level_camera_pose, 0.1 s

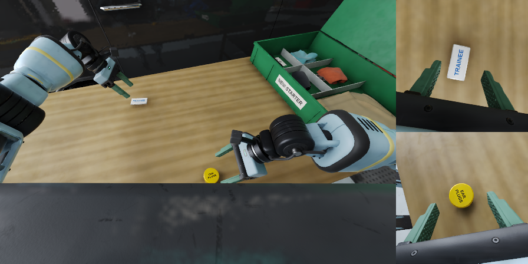R 76 431 141, -58 81 -7, -12 0 99, 78. L -311 433 495, 46 89 2, 6 -1 -100, 66. Base. Head 0 58. Camera 518, 0 85 53, 100 0 0
R519608285442581493488500599078 L422608374546589502506499400066 B500500500 E500500

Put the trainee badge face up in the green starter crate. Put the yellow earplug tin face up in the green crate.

R519609285442581493488500599078 L423609374545589502506499400063
